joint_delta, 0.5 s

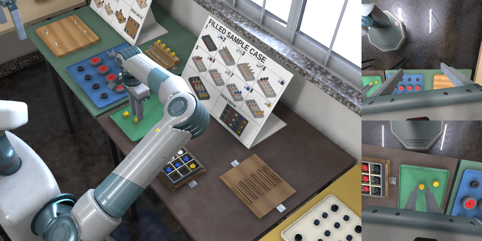R joints 119 9 -102 97 -62 80 -90, 526 53 36, 1 0 -100, 14 99 0, 24. L joints 14 136 6 98 138 -102 10, 352 505 276, 0 0 -100, 0 100 0, 128. Torso joints 378. Base. Camera -54 -776 1093, 47 49 -74, 71 -70 -1

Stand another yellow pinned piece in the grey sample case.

R509501508492510513495476 B500500500
